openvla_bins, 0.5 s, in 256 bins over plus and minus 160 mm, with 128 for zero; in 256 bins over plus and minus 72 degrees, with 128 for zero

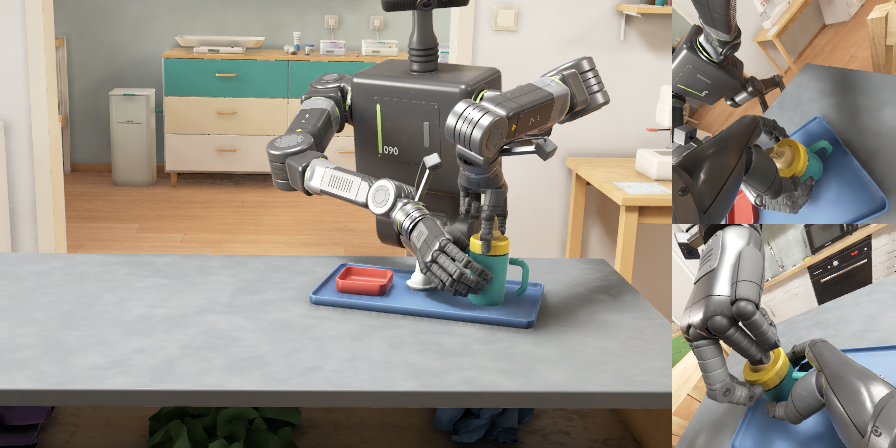R 242 76 1625, 84 53 -11, -28 24 -93, 53, tips 15 11 124, 21 79 125, 4 80 125, -12 76 122, -27 75 109. L 247 26 1612, -2 97 24, -30 23 -93, 55, tips 15 -13 125, 25 -82 126, 6 -83 125, -10 -40 61, -21 -40 55. Base. Camera 530, 2 -97 -25

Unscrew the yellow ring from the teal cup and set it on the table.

128 128 128 128 128 128 102 128 128 128 128 128 128 128 128 128 128 128 128 128 128 128 129 127 128 130 28 102 108 127 147 134 129 118 130 128 119 130 128 127 126 127 127 126 128 128 128
